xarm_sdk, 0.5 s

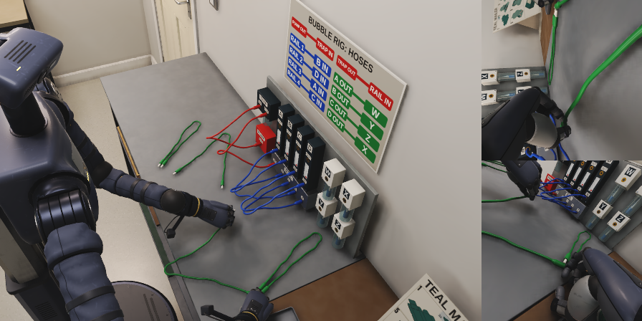R 432 -370 0, 9 25 -97, 79 57 22, 7, tips 18 32 106, 18 63 108, 6 44 74, -10 40 66, -22 39 60. L 498 -72 36, 64 37 -68, -50 87 0, 0, tips 15 -37 124, 16 -57 125, 7 -45 63, -10 -43 56, -22 -42 51. Base. Camera 170 -858 1157, 30 64 -71, 90 -43 0
right.set_servo_cartesian([431.7, -370.3, -0.2, 167.4, -8.4, 127.5])
right.set_gripper_position(61)
right.move_thumb(18.1, 31.6, 105.8)
right.move_index(17.7, 63.3, 107.9)
right.move_middle(6.3, 43.7, 74.5)
right.move_ring(-9.8, 40.2, 65.9)
right.move_little(-21.6, 39.0, 59.7)
left.set_servo_cartesian([497.6, -71.7, 36.0, -179.7, 47.2, -149.7])
left.set_gripper_position(0)
left.move_thumb(15.3, -37.1, 124.2)
left.move_index(16.0, -56.5, 125.4)
left.move_middle(6.6, -44.7, 62.8)
left.move_ring(-10.3, -43.1, 56.2)
left.move_little(-21.8, -41.8, 51.1)
base.move(0.0, 0.0, 0.0)

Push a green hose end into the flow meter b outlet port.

right.set_servo_cartesian([431.6, -370.5, -1.8, 167.2, -8.5, 127.6])
right.set_gripper_position(1)
right.move_thumb(18.0, 35.8, 106.5)
right.move_index(18.4, 54.7, 108.0)
right.move_middle(6.3, 43.7, 74.6)
right.move_ring(-9.9, 40.2, 65.7)
right.move_little(-21.4, 39.0, 59.8)
left.set_servo_cartesian([497.8, -72.1, 35.7, -179.8, 47.2, -149.8])
left.set_gripper_position(2)
left.move_thumb(19.4, -63.4, 113.1)
left.move_index(21.8, -28.8, 111.6)
left.move_middle(6.5, -44.9, 63.1)
left.move_ring(-10.4, -43.4, 56.0)
left.move_little(-21.1, -41.0, 51.9)
base.move(-0.1, 0.0, 0.0)
